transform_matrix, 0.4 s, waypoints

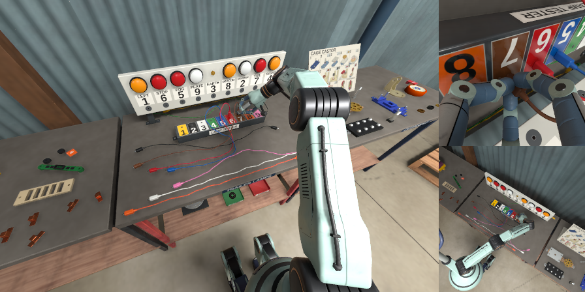R 649 -124 65, 30 58 -76, 37 66 65, 4, tips 0 -5 142, 11 4 145, -12 5 145. Base. Head -18 50. Camera 54 186 567, 61 -20 -76, -31 -95 0
matrix: -0.882 0.367 0.297 0.649 0.471 0.661 0.584 -0.124 0.018 0.655 -0.756 0.065; gripper: 0.004; thumb: 0.000 -0.005 0.142; index: 0.011 0.004 0.145; middle: -0.012 0.005 0.145
base: 0.000 0.000 0.000
head: -0.319 0.867

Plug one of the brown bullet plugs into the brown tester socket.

matrix: -0.882 0.368 0.296 0.650 0.472 0.661 0.584 -0.123 0.019 0.654 -0.756 0.066; gripper: 0.000; index: 0.010 0.003 0.145; middle: -0.011 0.004 0.145
head: -0.317 0.866
